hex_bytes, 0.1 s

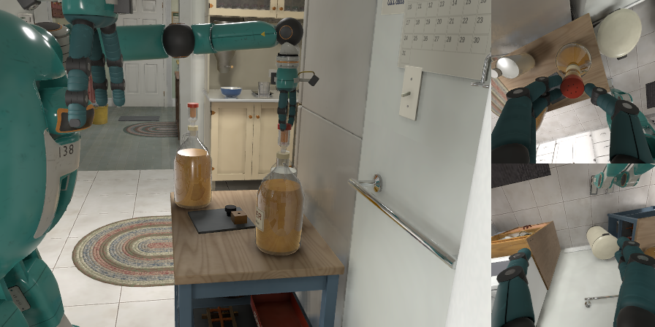R -175 84 529, 0 100 -1, -6 1 100, 126, tips 0 -75 146, 12 74 147, -12 74 147. L 113 228 1189, 1 100 1, -27 2 -96, 33, tips 0 26 146, 12 -24 146, -12 -25 147. Base. Camera 1238, 1 28 96, 100 -3 0

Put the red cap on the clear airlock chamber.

800800800800800800000800800800800800800800800800800800800800800800AEE8008168008007EA8018007F0800800800800
